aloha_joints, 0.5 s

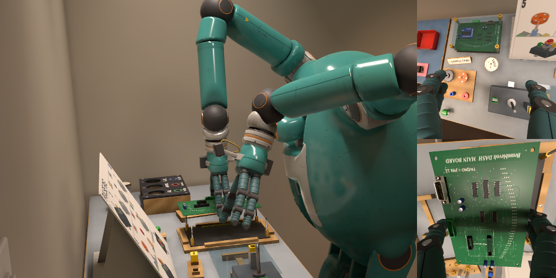R joints 141 23 -141 123 -61 23 172, 327 -85 89, 1 -7 -100, -2 100 -7, 126, tips 0 -74 146, 12 73 147, -12 73 147. L joints -4 108 10 133 -108 69 -36, 381 422 201, 43 23 -87, 6 -97 -23, 126, tips 0 75 145, 12 -74 147, -12 -74 147. Torso joints 479. Base. Camera 605 1688 600, -14 -97 -18, -99 16 -7
[-0.068, 1.892, 0.180, 2.319, -1.889, 1.204, -0.636, 1.00, 0.000, 0.075, 0.145, 0.012, -0.074, 0.147, -0.012, -0.074, 0.147, 2.458, 0.400, -2.458, 2.141, -1.057, 0.406, 3.010, 1.00, 0.000, -0.074, 0.146, 0.012, 0.073, 0.147, -0.012, 0.073, 0.147, 0.479, 0.000, 0.000, 0.000]

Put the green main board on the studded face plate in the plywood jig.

[-0.066, 1.879, 0.189, 2.319, -1.890, 1.216, -0.642, 1.00, 0.000, 0.075, 0.145, 0.012, -0.074, 0.147, -0.012, -0.074, 0.147, 2.483, 0.257, -2.408, 2.070, -0.915, 0.379, 3.014, 0.91, 0.000, -0.049, 0.152, 0.012, 0.054, 0.152, -0.012, 0.054, 0.152, 0.479, 0.000, 0.000, 0.000]
